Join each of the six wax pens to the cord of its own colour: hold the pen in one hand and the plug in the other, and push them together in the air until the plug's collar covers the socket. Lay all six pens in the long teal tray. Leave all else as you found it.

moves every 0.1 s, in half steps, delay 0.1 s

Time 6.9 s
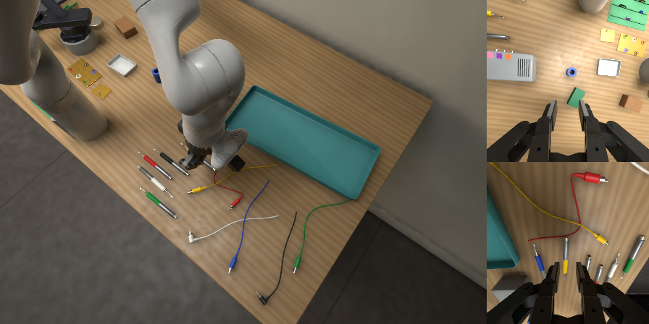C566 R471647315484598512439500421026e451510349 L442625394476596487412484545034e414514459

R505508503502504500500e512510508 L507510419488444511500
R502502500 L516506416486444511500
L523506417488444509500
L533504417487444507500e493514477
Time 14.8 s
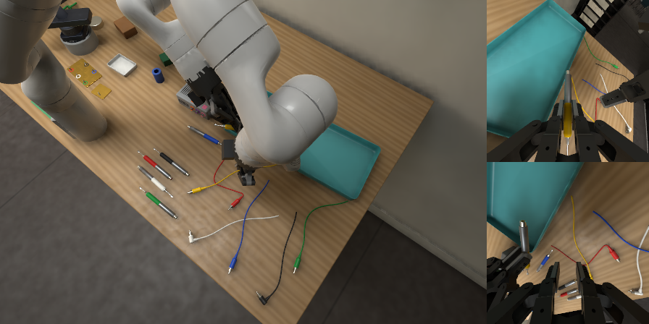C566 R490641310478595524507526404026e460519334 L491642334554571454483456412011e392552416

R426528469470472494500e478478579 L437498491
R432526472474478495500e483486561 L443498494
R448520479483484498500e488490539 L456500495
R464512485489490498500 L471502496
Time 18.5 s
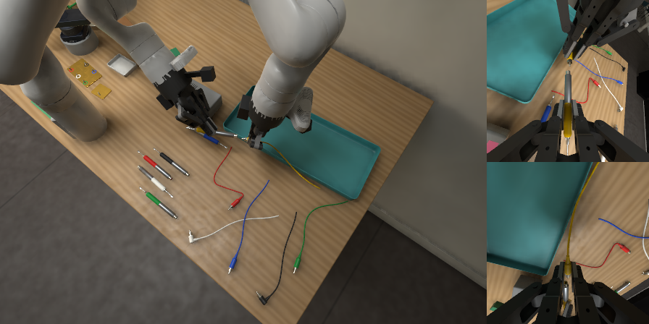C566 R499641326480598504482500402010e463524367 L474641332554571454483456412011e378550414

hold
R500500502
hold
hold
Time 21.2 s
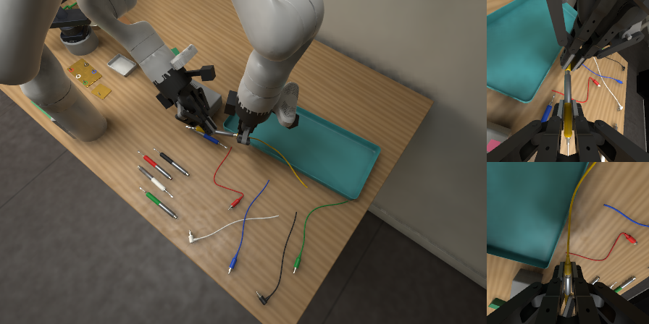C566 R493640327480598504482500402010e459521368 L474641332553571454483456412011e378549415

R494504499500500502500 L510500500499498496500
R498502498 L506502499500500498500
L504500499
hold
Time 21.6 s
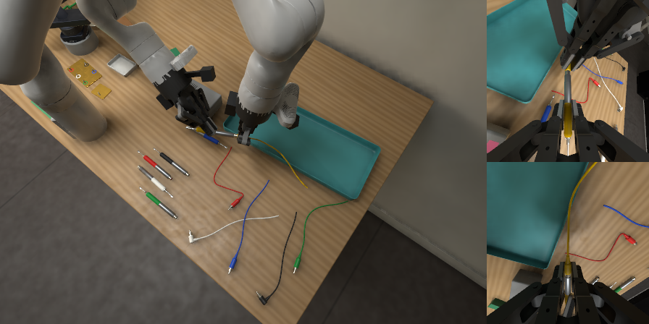C566 R493641327480598504482500402010e460521368 L474641332554571454483456412011e378550414

hold
hold
R498500502500500500513
hold
hold
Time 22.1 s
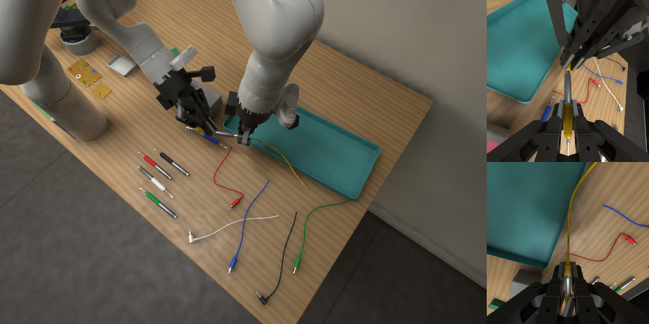C566 R493641327480598504482500402010e460521368 L474641332554571454483456412011e377550414

hold
hold
hold
R501498496
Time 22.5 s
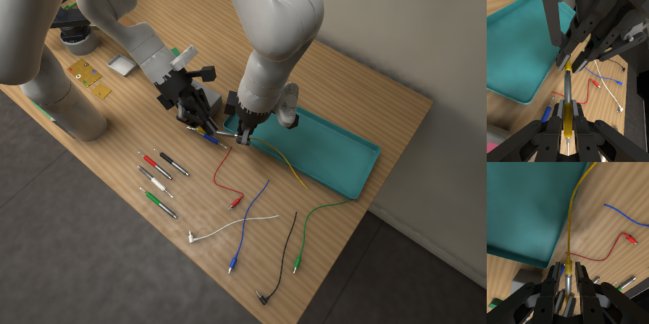C566 R493641327479598504482500402023e460521368 L474641332554571454483456412011e378550414

R507478484
R507462468500502500500
R486472446500510500500
R459500435500516500500 L505500503
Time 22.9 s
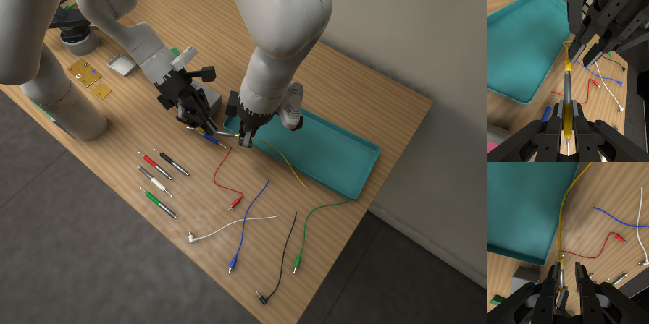C566 R494635322480598504480500402023e459520366 L474641332554571454483456412011e378550414

R430516452500522500500 L527504519506504499500
R412522483500526500500 L553506535512510497500
R403526497500528500500 L574510549518516496500
R402526501500528500500 L582508554523522495500
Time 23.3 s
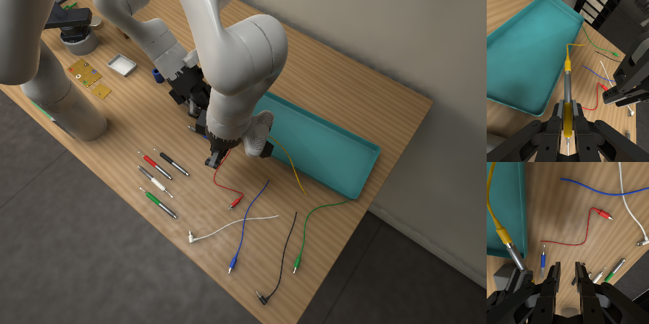C566 R477639314480598508463500407023e457516361 L482643337553573457478462410011e383549416

R402526501500528500500 L586508557527526492500
R403524499500526500500 L589510558529526492500
R410522491498522500500 L589514560528524490500
R421518487498518500500 L584520557526524488500e564522519
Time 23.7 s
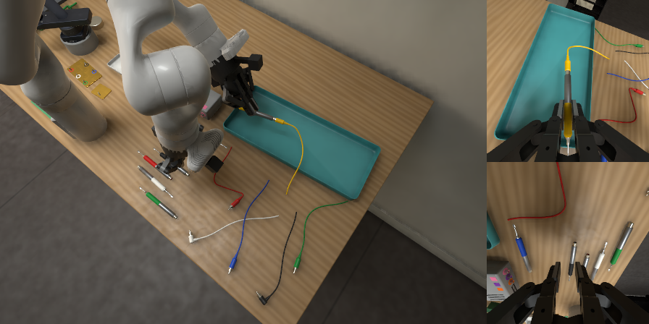C566 R456645314483598512445501417023e452512357 L502645350550578463459484410011e402548421

R437514485500514502500 L572532548520520489500
R458510487500508502500 L553548537512512491500
R480504492 L529550520505506495500
L509542504502502498500
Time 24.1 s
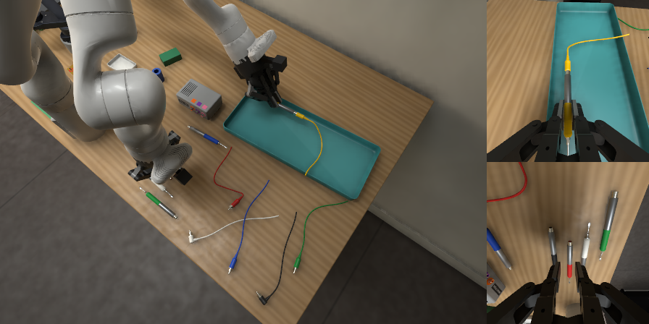C566 R444648310484598513437500422023e451510351 L516653360551579467447500415011e415555425

R500500500 L500520498
hold
hold
hold
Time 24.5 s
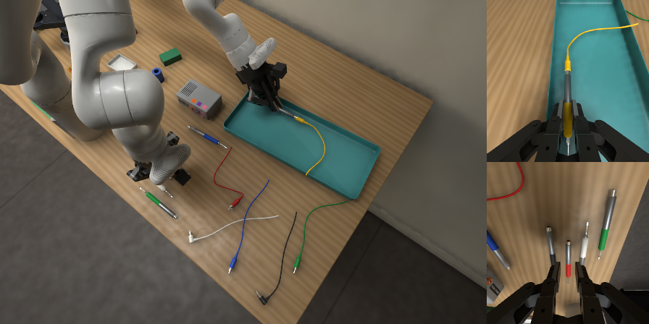C566 R444648310483598513438500422023e451510351 L516657360552579467446500416011e416558424

R500500500500500500496 L500500500500500500510
L500500500500500500506
hold
hold
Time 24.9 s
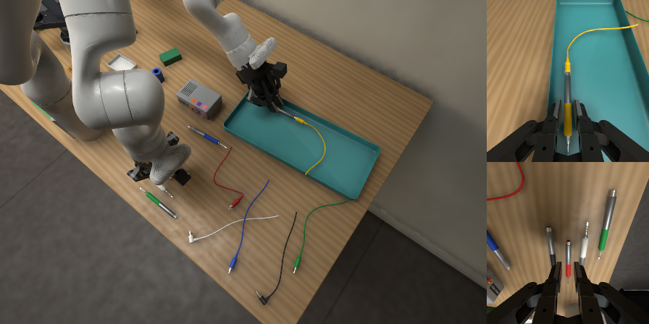C566 R444648310483598513438500422019e451510351 L516657360552579467447500415021e416558425

R500504500 L500496500
R500526500e513510483 L496480501
R498548500e529524473 L495458503
R498550500 L493440504
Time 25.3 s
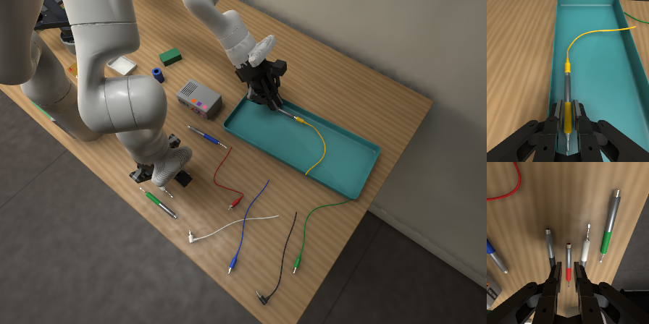C566 R443654310483598513438500422019e455513348 L515653360552579467446500416017e415554425

R500540498 L492442508
R500522500 L493464504
hold
hold
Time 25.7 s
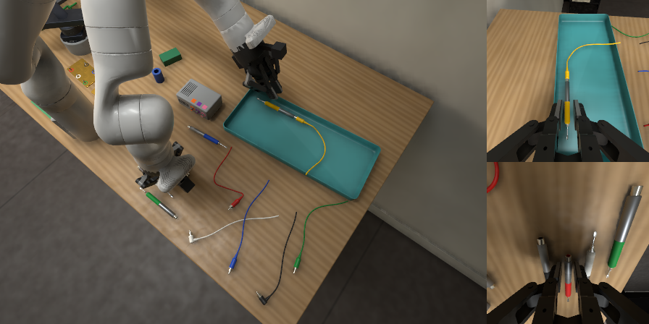C566 R443659310483598513438500422019e459517345 L514644361552579467447500415017e413549427

hold
hold
hold
hold
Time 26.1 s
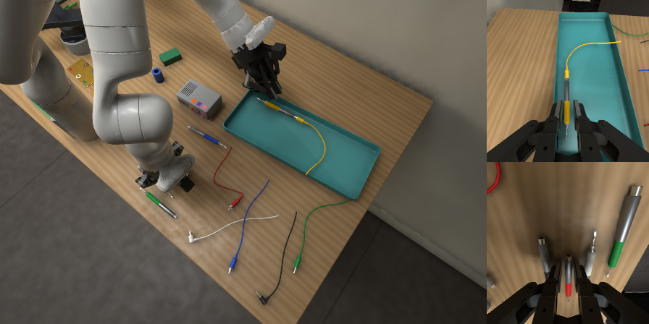C566 R443659310483598513438500422019e459517345 L514644361552579467447500415017e413549427

hold
hold
hold
hold
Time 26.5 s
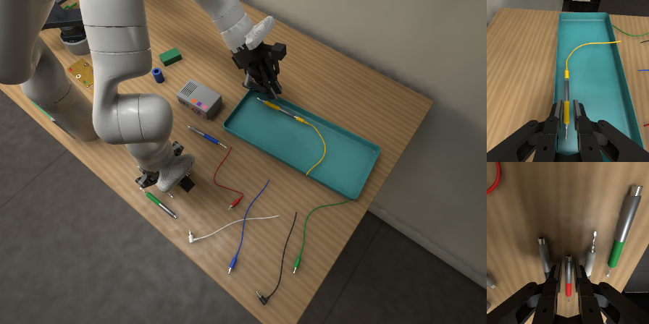C566 R443659310483598513438500422019e459516345 L514644361552579467447500415017e413549427

hold
hold
hold
hold
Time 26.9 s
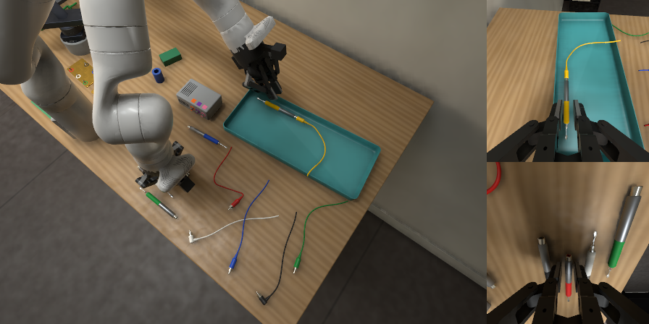C566 R443659310483598513438500422019e459516345 L514644361552579467447500415017e413549427

hold
hold
hold
hold
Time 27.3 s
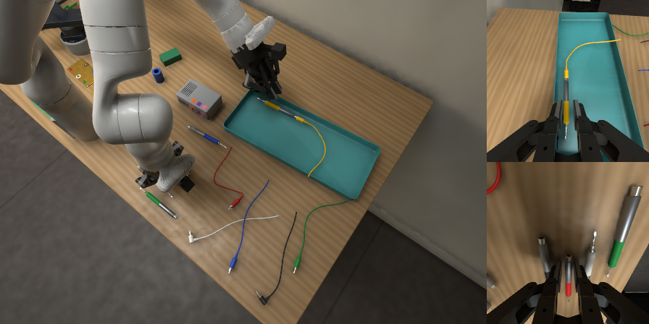C566 R443659310483598513438500422019e459516345 L514645361552579467447500415017e413549427

hold
hold
R500500500500500500481 L500500500500500500517
hold
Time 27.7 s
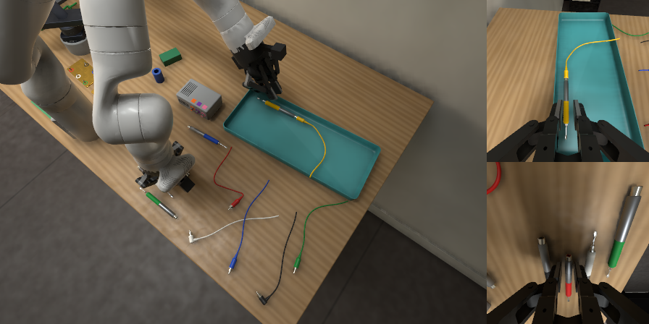C566 R443659310483598513438500422019e459516345 L514645361552579467447500415017e413549427

hold
hold
hold
hold
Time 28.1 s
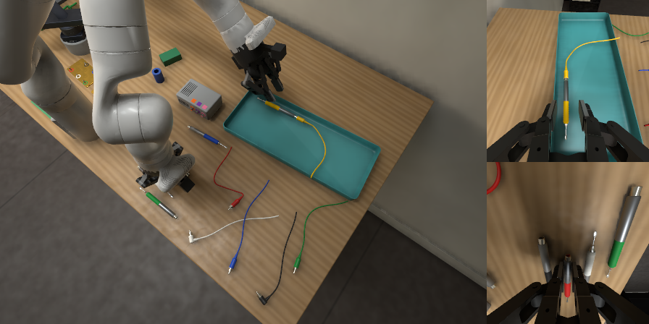C566 R443659310483598513438500422011e459516345 L514645361552579467447500415034e413549427

R500498500
R504476501
R513450501500496500500
R539448508500490500500
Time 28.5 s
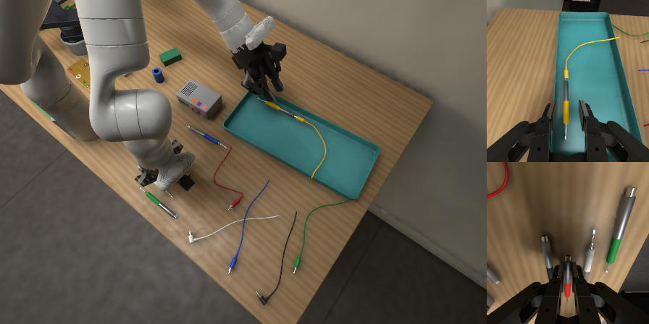C566 R444655311484598513438500422011e457515346 L514645361552579467447500415034e413549427

R567462516500482500500
R584480520500476502500
R591492521500474502500
R593498522500470502500 L487496487495494503500
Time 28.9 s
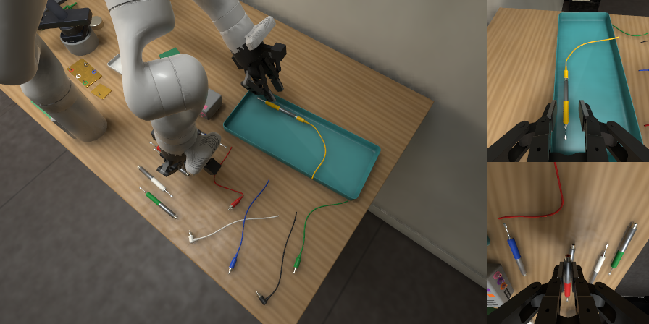C566 R459648314482598510450500414011e454513356 L514645361552579467447500415034e413549427

R593500522500468500500 L471492472491488506500
R587502522500470500500 L458490460487482507500
R580500519502474498500 L461490462483476506500
R573500517502476498500 L461490462481474506500
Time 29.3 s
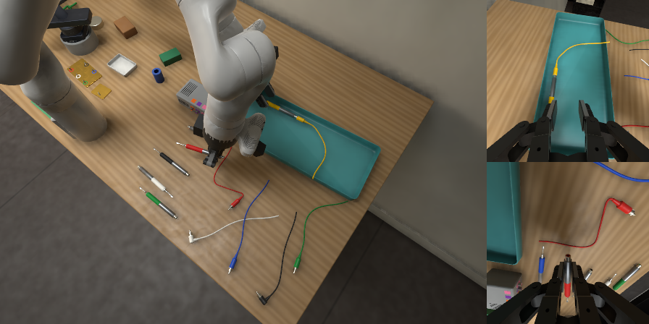C566 R481648319479598505473500404011e460520363 L507642354552578466459488410034e405549423

R567500516500478500500 L460490460481476508500
R565500516500480500500 L463490463481476506500
R563500517500482500500 L466494467480476504500
R553494519500484500500 L463494463482476504500
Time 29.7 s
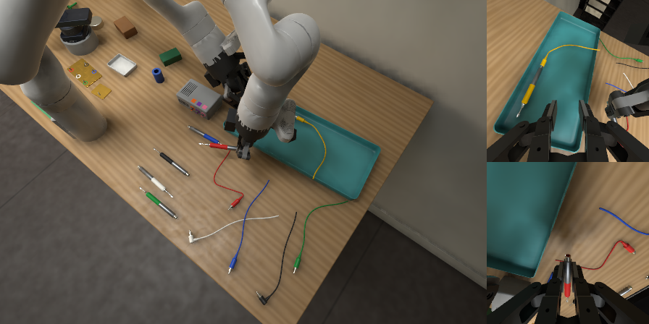C566 R494648322479598502487500401011e464524365 L499641346554576465475475407034e398551419

R542488525500486498500 L466492465482478504500
R535482527502490498500 L467494464484480502500
R525478531500492500500 L472500467486480501500
R506476527500496500500 L482508467488484501500
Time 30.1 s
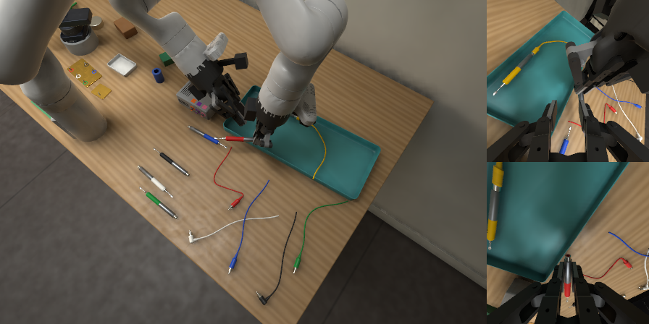C566 R503645328479598500497500400011e465527367 L492639338558573464492462408034e388555414

R492478526 L502512473490488500500
R488486513 L508514488
hold
R498500500
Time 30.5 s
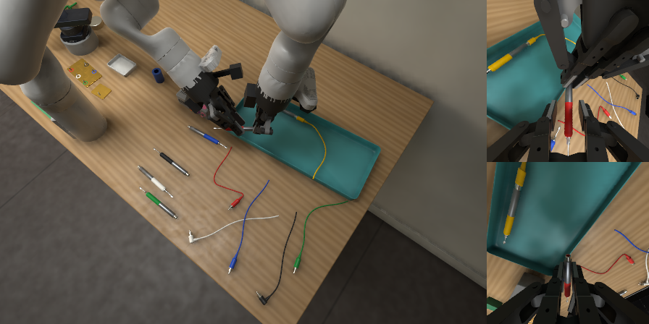C566 R502641332479598500498500400011e462524371 L491642334561571465499456410034e385563411

hold
hold
hold
L500500500500500498466
hold
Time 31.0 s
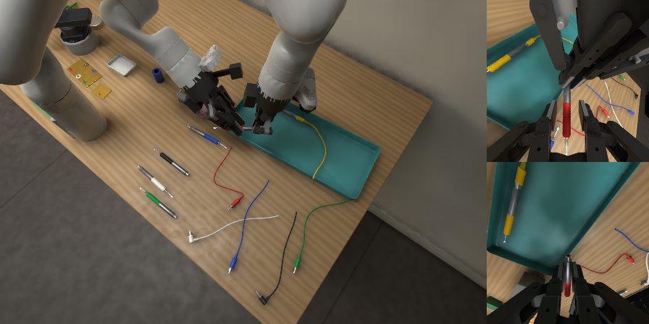C566 R502641333479598500498500400011e462524371 L491641334561571464498456410034e385562411

L498500500500500500500
hold
L500500500
hold
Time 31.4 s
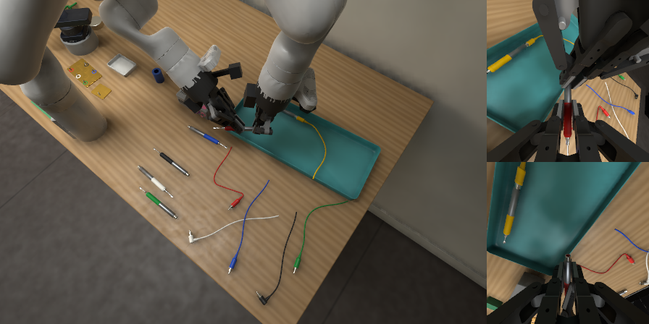C566 R502641333479598500498500400011e462524371 L491642334561571464498456410011e384562411

hold
R500500500
hold
hold
R500500500500500500515
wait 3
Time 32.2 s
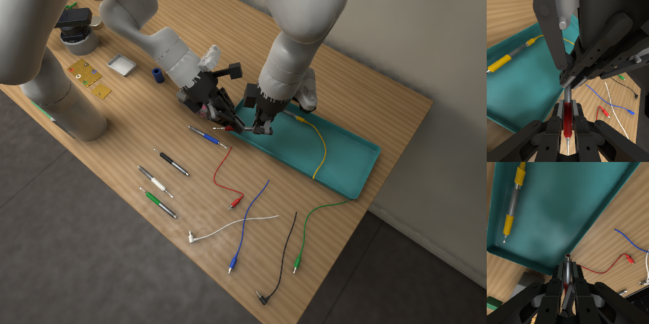C566 R502641332479598500498500400015e462524370 L491641334561571464498456410011e384562411

hold
hold
R504490491500498500500
R513468475500494500500
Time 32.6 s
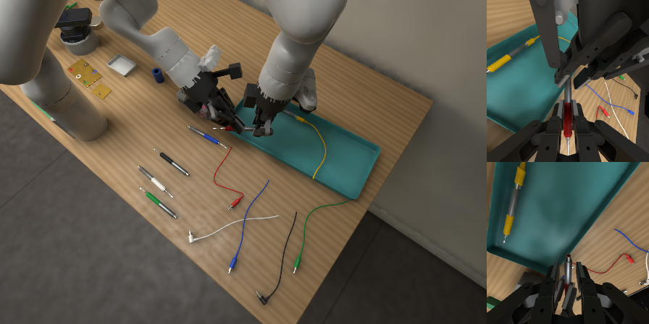C566 R502641332479598500498500400026e462524370 L491641334561571464498456410011e385562411

R513464446500482500500e498484455
R498490418500462500500e495476423
R481520404500448500500e492472408
R470532412500440500500e482470408
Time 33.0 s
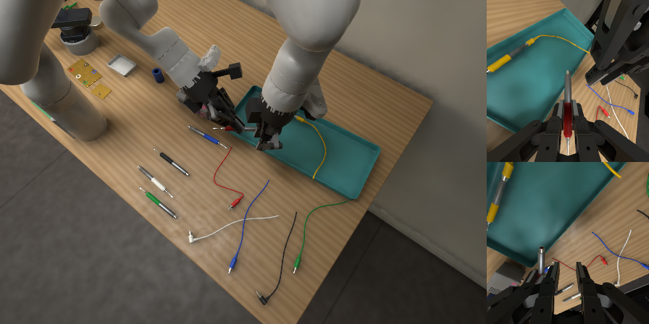C566 R502638316479598495525500403026e461520355 L491642334561571464498456410011e384562411

R469536423500440498500e476472411
R466540430500446498500e479480423
R467536436500456498500e486490444
R475528450500470498500
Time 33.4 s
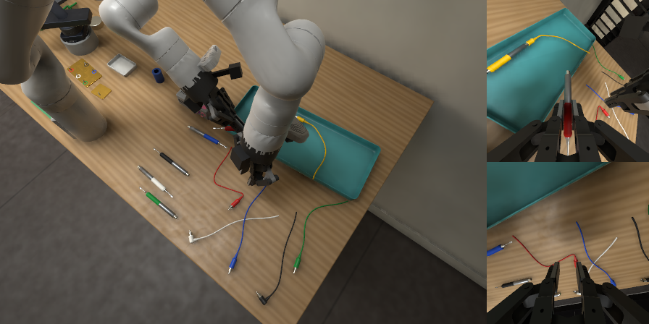C566 R496645301483598488558500419026e458516341 L491641334561571464498456410011e385562411

R482518467500482500500
R490510484
hold
hold
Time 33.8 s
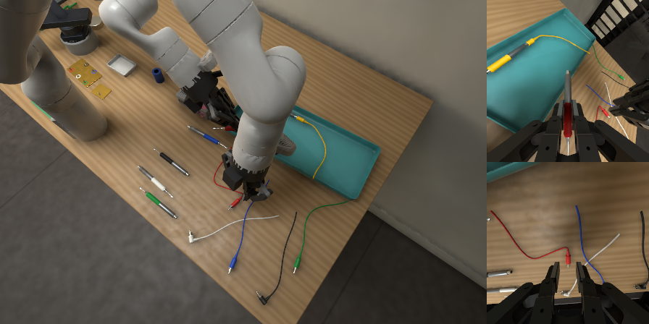C566 R493649295484598486568501426026e457516335 L491641334561571464498456410011e385562411

R489520488
R479542478500498498500
R478552482500498500500
R495542495
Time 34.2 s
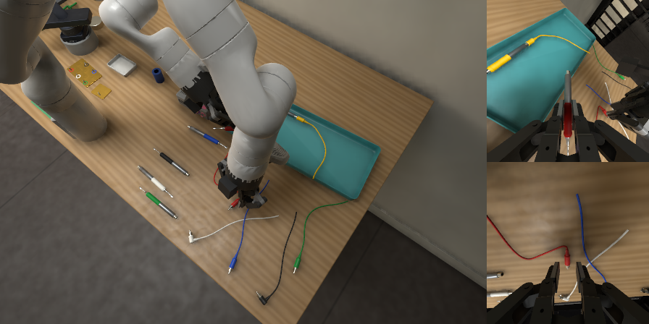C566 R490655292485598486568500427026e458517333 L491642334561571464498456410011e385562411

R498524498
hold
hold
hold
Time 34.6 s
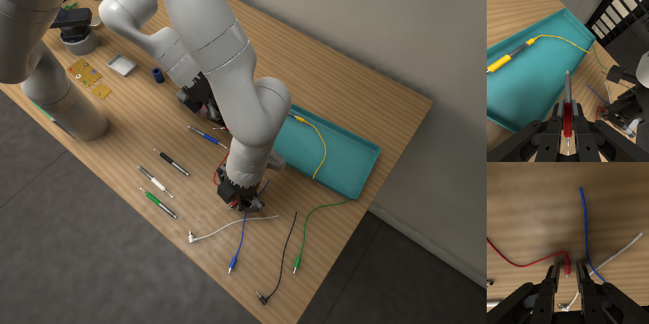C566 R489659291485598486568500427026e461520332 L491641334561571464498456410011e384562411

R500500502500500500474
hold
hold
hold
hold
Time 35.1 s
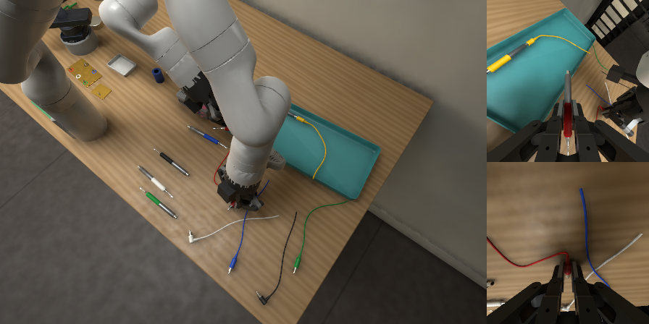C566 R489659292485598486568500427010e461520332 L491641334561571464498456410011e385562411

hold
R502494500
R505470503500504500500
R510444510500510500500
R528442533500520500500
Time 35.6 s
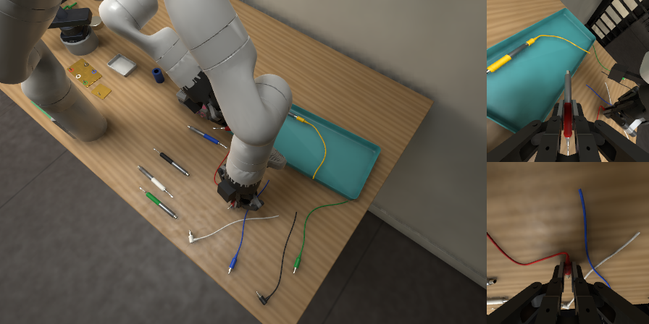C566 R490657292485598486567500426010e460519333 L491642334561571464498456410011e385562411

R545456556500532502500
R559470573500542502500e530524563
R562480574500548502500e541540575 L500500500
R559488573500544502500e538540559
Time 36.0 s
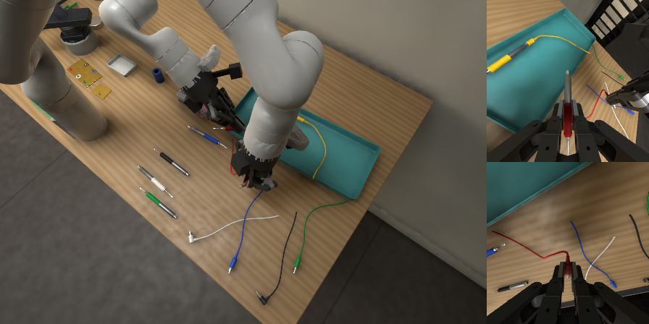C566 R499646302483598490548500412010e460518343 L491641334561571464498456410011e385562411

R558490567500540500500e529534539
R550492561502538500500
R546492561502534500500
R544492562500532500500
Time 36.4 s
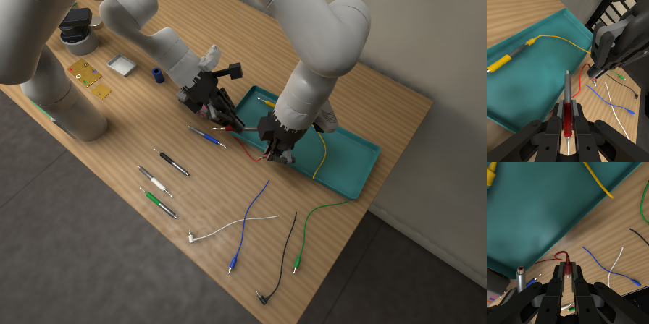C566 R511643317480598496518500402010e467526353 L491642334561571464498456410011e385562411

R537492566500526502500
R511494549502516500500
R486498530502506500500
R484500512
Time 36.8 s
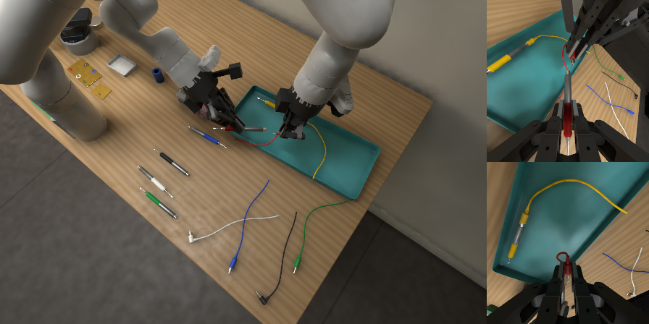C566 R518641330479598500499500400010e469530359 L491641334561571464498456410011e385562411

R495498505500500500500
R498498500
hold
hold
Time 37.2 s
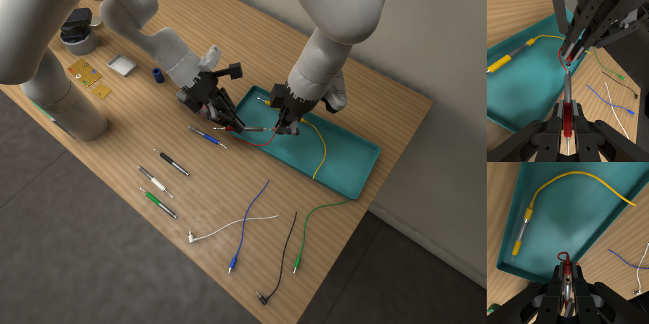C566 R516641332479598500498500400010e468528360 L491642334561571464498456410011e385562411

R498500500
R496500501
R494500501
R492500500
R488502501
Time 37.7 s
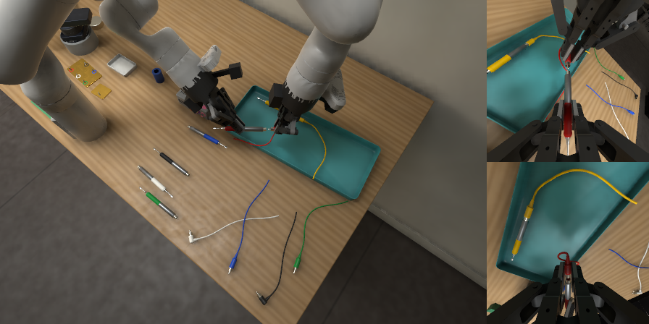C566 R515641332479598500499500400010e467527360 L491641334561571464498456410011e385562411

R486500501
R486500501
R486500501
R492500500
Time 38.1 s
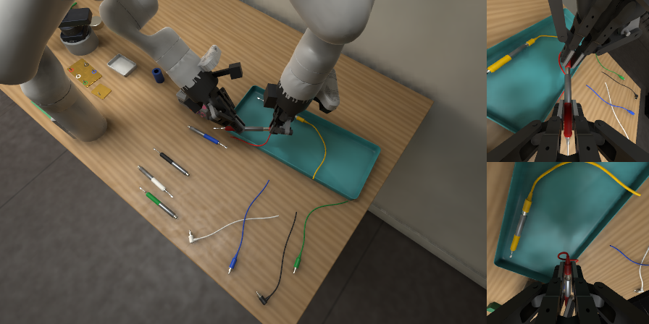C566 R512641332479598500498500400010e466525361 L491641334561571464498456410011e385562411

hold
R498500500
hold
L502500502
R494500501500500502500 L509498504
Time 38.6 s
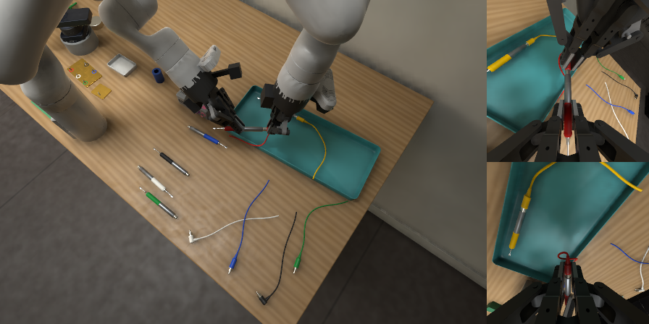C566 R511641332479598500498500400010e465525361 L491641334561571464498456410011e384562411

R488502501501502504500 L518494508500498498500
R484504500 L525494513
R480506500501500506500 L532492515499496496500
R478506501 L537492518
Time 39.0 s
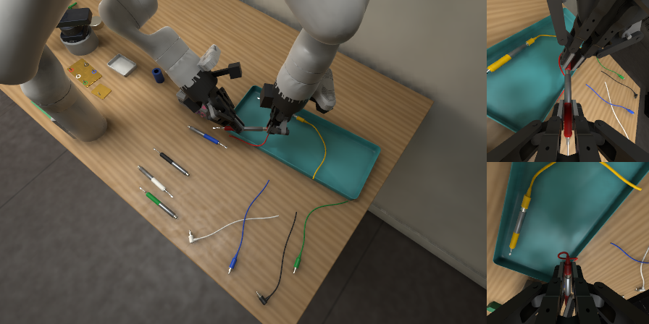C566 R511641332480598501498500400010e465524361 L491641334561571464498456410011e384562411

R475508499500502508500 L539492520
hold
R479510498 L537494518
R485508499501500506500 L527496512501496496500
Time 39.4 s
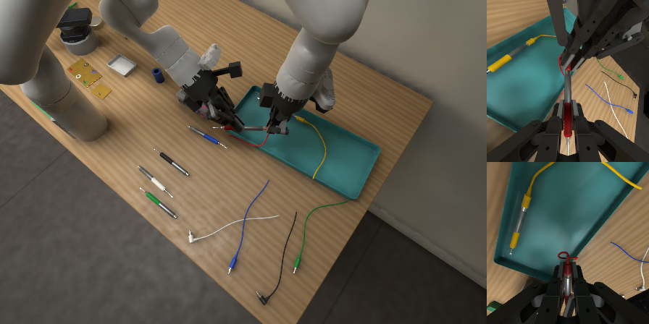C566 R511640332479598500498500400010e464524361 L491641334560571464498456410011e385561411

R491506498501500504500 L518498506502496498500
R496504499500500502500 L511500502500498498500e497514497
R498502498500500500500 L504502499500500498500
R498500498
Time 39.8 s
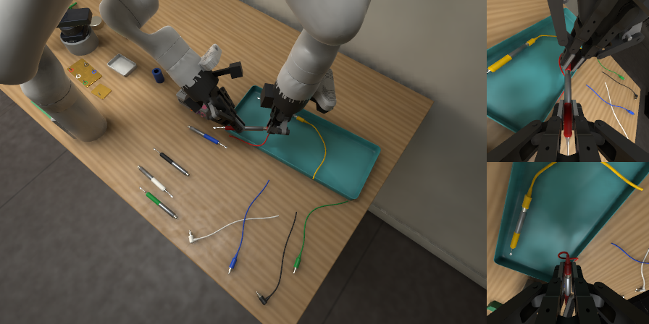C566 R511641332479598501498500400010e465525361 L491641334561571464499456410011e385562411

R498500500 L502500500
hold
hold
R498500500498500500516
hold
